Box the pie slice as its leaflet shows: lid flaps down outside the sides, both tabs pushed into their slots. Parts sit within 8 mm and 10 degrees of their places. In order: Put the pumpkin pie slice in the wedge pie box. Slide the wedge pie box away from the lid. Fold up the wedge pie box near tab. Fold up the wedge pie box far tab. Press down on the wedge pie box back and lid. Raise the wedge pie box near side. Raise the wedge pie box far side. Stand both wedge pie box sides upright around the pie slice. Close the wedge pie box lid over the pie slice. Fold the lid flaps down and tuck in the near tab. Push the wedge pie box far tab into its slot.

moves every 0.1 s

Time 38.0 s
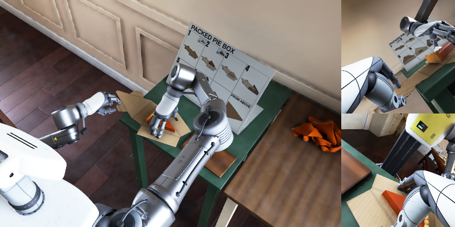C553 R500763428498600498438497422103t509489633i525612635m506612636r489613631e535691373 L444761451549577541441564450010t515468634i517431635m507453580r489456571e330771386

L500512500
Rt500503501m501504500 L503509501
Rm501504499 L506503502
L506499502
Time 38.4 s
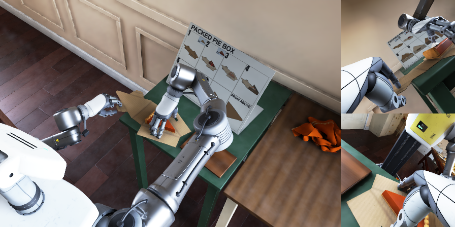C553 R500763428498600498438497422103t509490633i525612635m506612636r489613631e535692373 L445765451549577541441564451010t515468634i517431635m507453580r489456571e330772385

hold
hold
L500499498500499500500t500499500i499500500
L499499498t501495500i500504500
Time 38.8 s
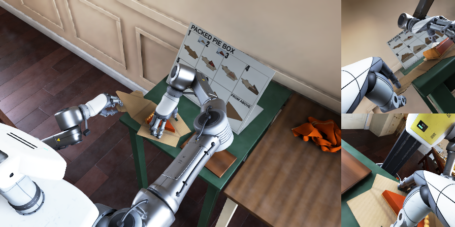C553 R500763428498600499438498422103t509490633i525613635m506613635r489613631e535691373 L446765452549577541441564451010t515468634i517431635m507453580r489456571e331773385

Rm501504500 L499499498t501494500i500505500
L500499499499500501500i501505500
L502498500495500506500t500499500i500501500
L503496501491500511500t500495499i501505499m500500499r500500499
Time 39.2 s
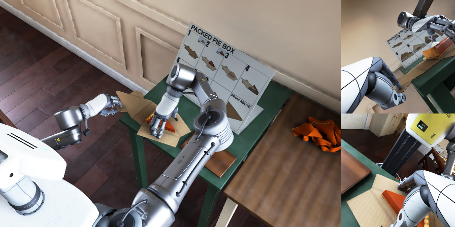C553 R500763428498600499438498422103t509490633i525613635m506613635r489613631e535691373 L446765451548578540441562449002t516463634i517435636m507453580r489456571e331771388

L503495501489500514500t501492498i501508498m500500497r500500497
L503495501488500515500t501491497i501509497m500500496
L503496502488500516500t500491497i501509497r500500497
L504496502488500515500t500492497i501508497m500500497r500500497
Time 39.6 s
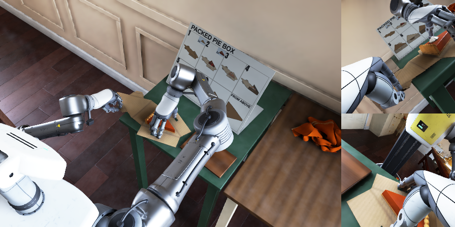C553 R500763428498600498438498422103t509490633i525613635m507613635r489613631e535691373 L446764452528593524429537440000t517457633i518441634m507453576r489456568e334759405

L504496502487500515500t500492498i501508498m500500497r500500497e518467537
L505496502487501515500t500492497i501508497m500500497r500500497
L505496503488501515500t500491497i501509497m500500497r500499497
Rt500501500 L506497502490500513500t500491497i501508497m500500497r500499497
